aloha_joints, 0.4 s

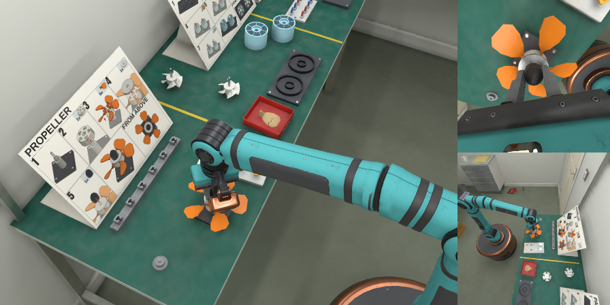R joints 0 5 100 0 75 -135, 699 0 904, 0 0 -100, -71 -71 0, 31. Camera 395 512 1920, 27 -52 -81, -87 -49 2
[0.001, 0.082, 1.751, 0.001, 1.303, -2.356, 0.28]

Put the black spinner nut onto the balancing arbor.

[0.001, 0.085, 1.756, 0.001, 1.295, -2.357, 0.00]
